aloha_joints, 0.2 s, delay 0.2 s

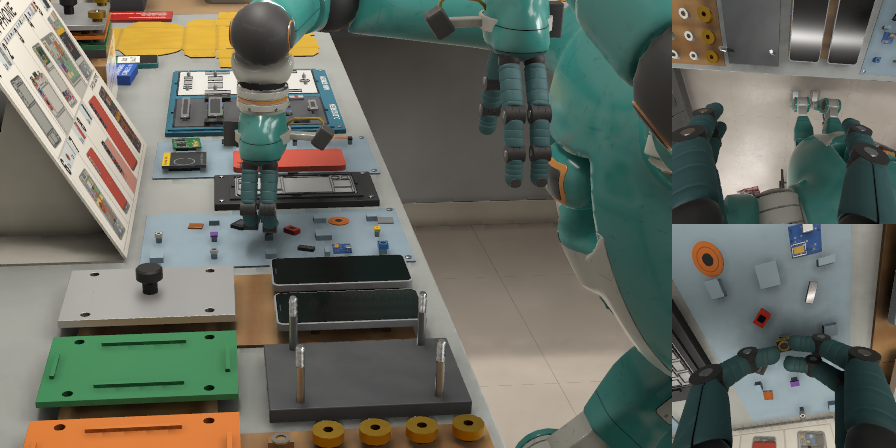R joints 117 48 -72 98 94 -92 -4, 509 -48 11, 0 0 -100, 18 98 0, 5, tips 0 -13 129, 12 12 131, -12 7 130. L joints 133 93 -51 135 -44 107 -8, 292 229 199, 0 0 -100, 0 -100 0, 126, tips 0 75 145, 12 -74 147, -12 -74 147. Torso joints 338. Base. Camera 561 1205 526, -10 -92 -38, -99 11 1
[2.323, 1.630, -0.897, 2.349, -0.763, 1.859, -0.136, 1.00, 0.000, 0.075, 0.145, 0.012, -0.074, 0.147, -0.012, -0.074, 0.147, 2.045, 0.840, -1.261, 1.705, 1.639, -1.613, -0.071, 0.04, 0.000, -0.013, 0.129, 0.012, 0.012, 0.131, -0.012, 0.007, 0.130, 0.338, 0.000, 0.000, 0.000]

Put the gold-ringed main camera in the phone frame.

[2.323, 1.630, -0.897, 2.349, -0.763, 1.859, -0.136, 1.00, 0.000, 0.075, 0.145, 0.012, -0.074, 0.147, -0.012, -0.074, 0.147, 2.028, 0.969, -1.222, 1.746, 1.668, -1.646, -0.155, 0.00, 0.000, -0.010, 0.128, 0.012, 0.009, 0.130, -0.012, 0.007, 0.130, 0.338, 0.000, 0.000, 0.000]
